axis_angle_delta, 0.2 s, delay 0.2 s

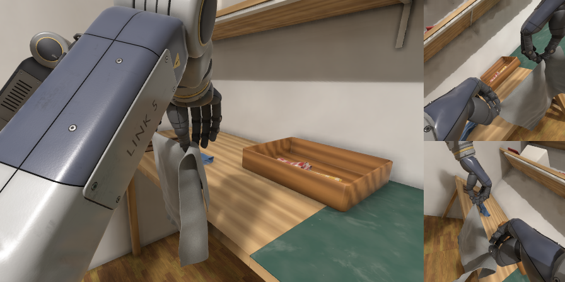R 431 -60 958, 17 22 -96, 61 74 28, 0, tips 17 42 121, 21 57 124, 4 58 124, -13 55 122, -28 56 109. L 431 117 959, 30 -9 -95, -91 28 -31, 0, tips 16 -41 122, 21 -54 124, 4 -54 124, -13 -51 122, -27 -53 109. Base. Camera 243 -392 1070, 56 78 -27, 81 -58 1

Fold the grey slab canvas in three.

right position: 0.3 -0.1 -5.3; rotation: 0.20 -0.01 -0.98 0.5; gripper: 0.1; thumb: 0.0 0.3 -0.1; index: 0.0 -0.3 -0.1; middle: 0.0 -0.1 0.0; ring: 0.0 0.0 0.0
left position: 0.3 0.0 -5.3; rotation: 0.33 0.94 -0.03 2.2; thumb: 0.1 -0.5 -0.2; index: 0.0 0.5 -0.2; middle: 0.0 0.1 0.0; ring: 0.0 0.0 0.0; little: 0.0 0.0 0.0
